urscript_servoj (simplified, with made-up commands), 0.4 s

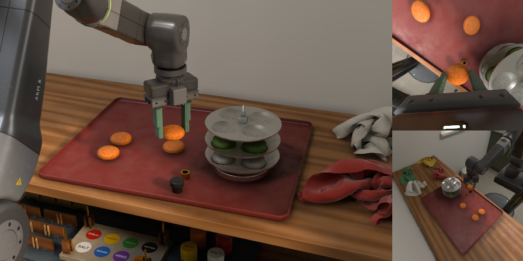R joints -80 40 78 -1 63 -50, 220 511 138, 1 -2 -100, 77 64 -1, 53. Torso joints 474. Base. Camera 502 -521 702, -19 86 -47, 98 21 -1
servoj([-1.3919, 0.6993, 1.3641, -0.0091, 1.0926, -0.8743])
rq_move(131)
set_torso([0.474])
set_base([0.000, 0.000, 0.0000])

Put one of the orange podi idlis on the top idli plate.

servoj([-1.2434, 0.7577, 1.1628, -0.0248, 1.2384, -1.0187])
rq_move(135)
set_base([0.000, 0.000, -0.0002])
